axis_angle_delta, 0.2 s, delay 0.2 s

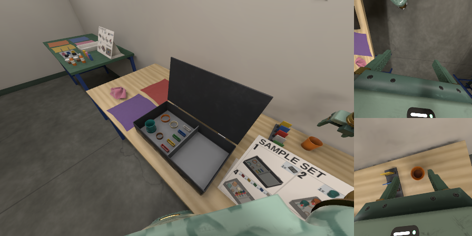R 300 -783 171, 26 -42 -87, -85 -53 1, 75. L 279 578 570, 0 0 -100, -47 88 0, 110. Base. Head -12 48. Camera 131 -17 609, 65 -14 -74, -21 -98 0

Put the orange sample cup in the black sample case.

right position: -0.6 -1.3 -2.0; rotation: -0.23 -0.03 -0.97 1.5
left position: 0.0 0.0 0.0
base: 0.0 0.0 0.0
